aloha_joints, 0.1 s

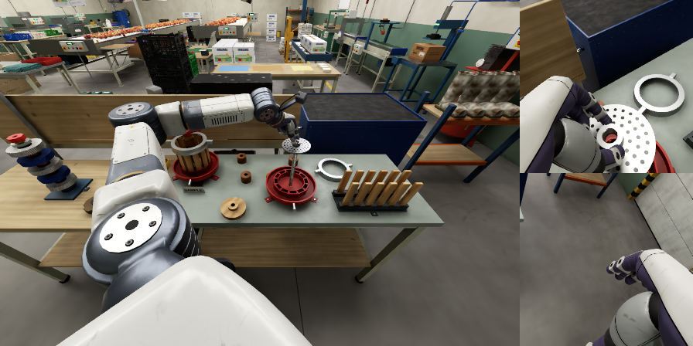R joints 112 67 -60 90 -96 106 -159, 492 -426 548, 0 0 -100, 100 0 0, 96, tips 15 -12 123, 21 106 124, 4 106 125, -13 107 122, -28 104 102. L joints 90 81 -88 105 66 -53 77, 589 419 276, 27 -38 -88, -82 -58 0, 15, tips 16 -26 124, 15 -66 125, 6 -45 63, -10 -42 56, -22 -42 50. Torso joints 730. Head 50 43. Camera 106 63 648, 48 56 -68, 76 -65 0
[1.572, 1.416, -1.539, 1.840, 1.152, -0.920, 1.346, 0.15, 0.016, -0.026, 0.124, 0.015, -0.066, 0.125, 0.006, -0.045, 0.063, -0.010, -0.042, 0.056, -0.022, -0.042, 0.050, 1.962, 1.171, -1.052, 1.574, -1.673, 1.854, -2.779, 1.00, 0.015, -0.012, 0.123, 0.021, 0.106, 0.124, 0.004, 0.106, 0.125, -0.013, 0.107, 0.122, -0.028, 0.104, 0.102, 0.730, 0.865, 0.742]

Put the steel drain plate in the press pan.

[1.561, 1.411, -1.543, 1.833, 1.155, -0.904, 1.335, 0.00, 0.018, -0.044, 0.119, 0.018, -0.048, 0.119, 0.006, -0.044, 0.063, -0.011, -0.043, 0.056, -0.021, -0.042, 0.050, 1.962, 1.174, -1.051, 1.575, -1.671, 1.854, -2.780, 1.00, 0.015, -0.012, 0.123, 0.021, 0.106, 0.124, 0.004, 0.106, 0.125, -0.013, 0.107, 0.122, -0.028, 0.104, 0.102, 0.730, 0.863, 0.742]
